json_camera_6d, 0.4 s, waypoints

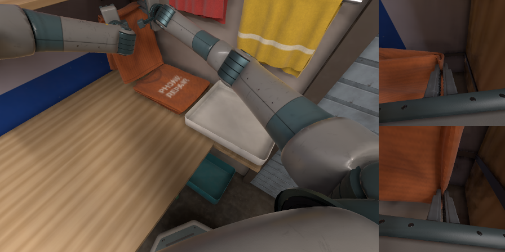R -221 -553 756, -55 -62 56, -6 -64 -76, 6. L -324 -435 665, -46 -66 59, -7 -64 -77, 7. Base. Head -20 52. Camera 1405, 0 -61 -79
{"right": {"position": [-0.221, -0.553, 0.756], "rotation": [-0.834, 0.455, -0.313, -0.063, -0.642, -0.764], "gripper": 0.006}, "left": {"position": [-0.324, -0.435, 0.665], "rotation": [-0.884, 0.394, -0.251, -0.066, -0.638, -0.767], "gripper": 0.007}, "base": [0.000, 0.000, 0.000], "head": [-0.349, 0.908]}

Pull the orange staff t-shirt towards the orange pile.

{"right": {"position": [-0.220, -0.554, 0.756], "rotation": [-0.834, 0.454, -0.314, -0.061, -0.641, -0.765], "gripper": 0.005}, "left": {"position": [-0.324, -0.435, 0.664], "rotation": [-0.884, 0.393, -0.252, -0.063, -0.636, -0.769], "gripper": 0.005}, "base": [0.000, 0.000, 0.000], "head": [-0.350, 0.908]}
